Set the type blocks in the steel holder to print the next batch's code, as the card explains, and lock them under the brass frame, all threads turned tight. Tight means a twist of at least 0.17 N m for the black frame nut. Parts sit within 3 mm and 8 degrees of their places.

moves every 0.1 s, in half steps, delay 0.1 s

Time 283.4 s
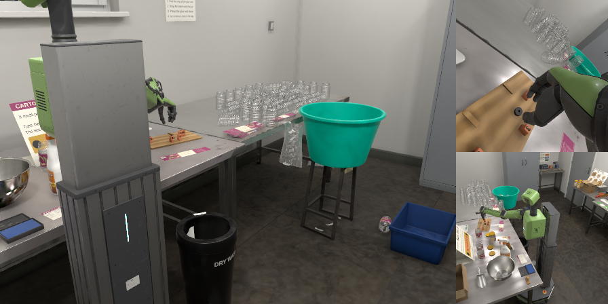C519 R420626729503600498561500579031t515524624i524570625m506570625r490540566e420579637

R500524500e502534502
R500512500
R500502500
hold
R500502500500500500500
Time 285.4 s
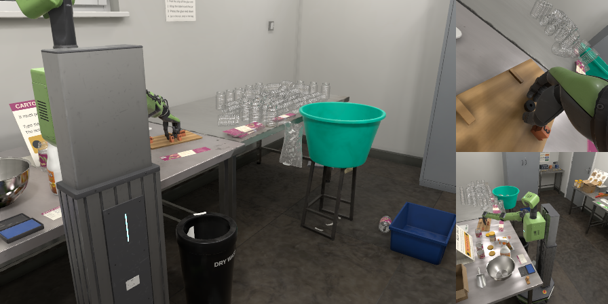C519 R425647731500600500557500582031t515524624i524570625m506570625r490540566e418585638

hold
hold
Rt500501500i500498500m500498500
Rt500504500i500495500m500495500
hold
Rt500504500i500495500m500495500
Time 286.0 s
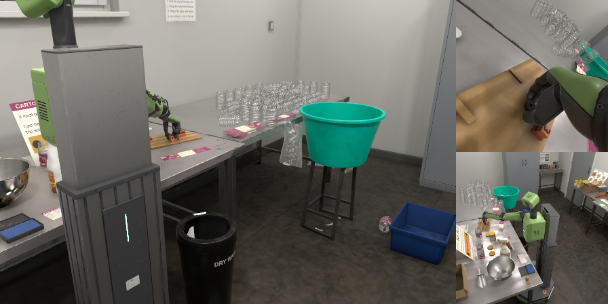C519 R425647731500600500557500582026t515526624i524567625m506567625r490540566e418584638

Rt500504500i500495500m500495500
Ri500495500m500495500
R500500500t500499500i499495500m500500499
Rt500502499i499499499m500498499
Rt501510497i499497498m500496498r500500499
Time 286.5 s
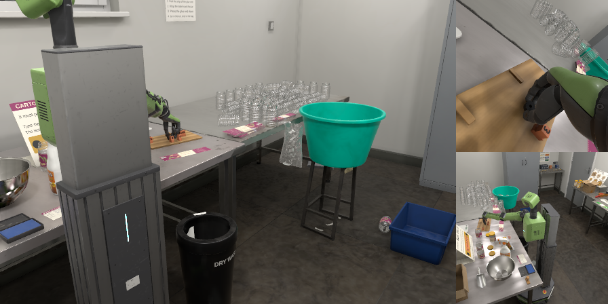C519 R424647731500600500557500582020t515527625i524561626m506563625r490540566e418584638

Rt501515496i499495498m500493498r500500497
Rt501513497m500494498
R500488500r500500497
R500474500498500498500r500500497
R500460500498500496500i499494498m500493497
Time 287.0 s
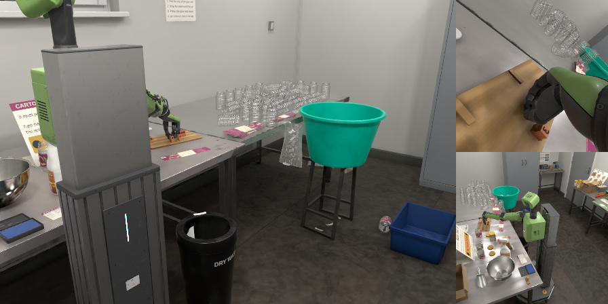C519 R425646731500600500557500582017t515529624i524561625m506563625r490541562e418584638

R498452500498500496500t501512497r500500497
R498454498498500496500t501513497
R498462498r500501497
R500478498t501514496
R500490500500500500500i499494498m499493497
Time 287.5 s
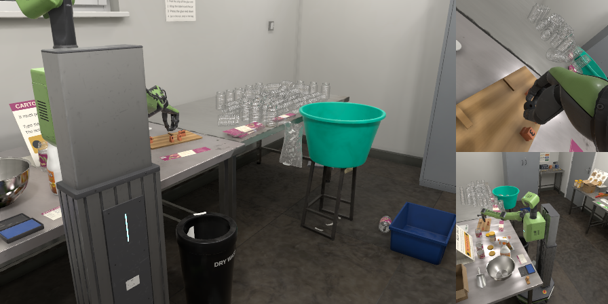C519 R424635731504600498558500582017t515529624i524561625m507562625r490541558e420583638

Rr499501499
Rt501514496i499493498m500492497
Rt501515496m500492497r500501499
R500496498r500501499
R500486500e500486500
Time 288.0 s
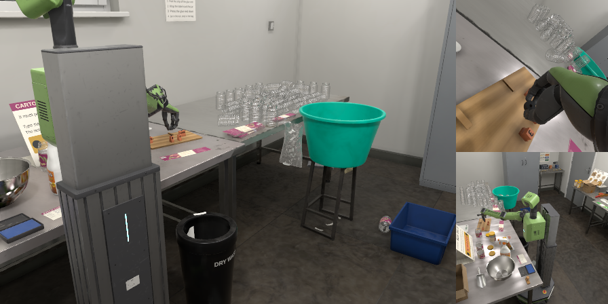C519 R424634731504600498558500582017t515530624i524561625m506562625r490543556e420583638

R502474500500500500500t501516495e500472500
R500460498m500491497e500462500
R500452498e500458500
R500446500e502454500
R500448500e500454500
